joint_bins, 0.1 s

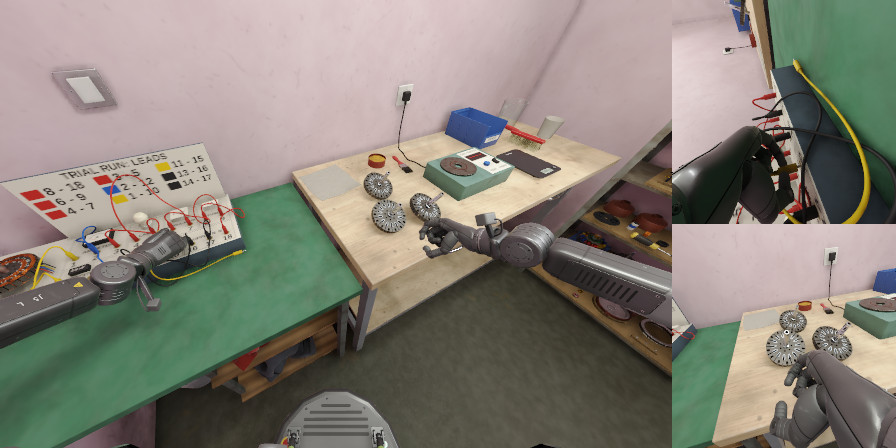R joints 60 74 -78 111 81 -23 51, 459 -229 990, 2 67 -74, 100 -3 0, 12, tips 17 28 106, 18 66 108, 6 43 74, -10 40 66, -22 39 60. L joints 48 80 -81 97 -35 -22 52, 513 505 934, 65 58 -48, -68 73 -4, 0, tips 16 -35 106, 19 -56 109, 7 -44 64, -10 -43 57, -22 -42 52. Torso joints 365. Base. Head 0 45. Camera 73 0 1459, 70 0 -71, 0 -100 0

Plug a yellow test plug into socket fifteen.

128 128 128 128 128 128 128 31 128 128 128 128 128 128 128 128 128 128 128 128 128 128 128 125 127 129 126 122 128 133 0 129 126 126 128 130 126 128 128 128 128 128 127 128 128 127 128 128 128 128 128 128
